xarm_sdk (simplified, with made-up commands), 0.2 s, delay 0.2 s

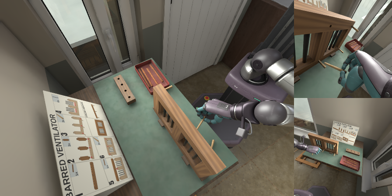R 487 -42 106, 19 -17 -97, 7 -98 18, 0, tips 18 35 106, 19 54 108, 7 45 65, -10 41 57, -21 41 52. Base. Camera 812 0 707, -33 -42 -85, -72 69 -6
arm.set_servo_cartesian([486.7, -41.6, 106.1, 169.3, -10.3, 6.0])
arm.set_gripper_position(0)
arm.move_thumb(17.6, 35.4, 106.0)
arm.move_index(19.1, 54.3, 108.0)
arm.move_middle(6.6, 44.7, 64.8)
arm.move_ring(-10.2, 41.2, 57.5)
arm.move_little(-21.4, 41.3, 52.0)
base.move(0.0, 0.0, 0.0)

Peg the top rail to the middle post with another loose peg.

arm.set_servo_cartesian([497.2, -51.5, 174.7, 160.4, -12.8, -8.3])
arm.set_gripper_position(3)
arm.move_thumb(18.1, 38.8, 104.5)
arm.move_index(19.8, 50.4, 105.9)
arm.move_middle(6.6, 44.7, 64.7)
arm.move_ring(-10.4, 41.3, 57.3)
arm.move_little(-20.9, 41.3, 51.8)
base.move(-0.2, 0.0, 0.0)
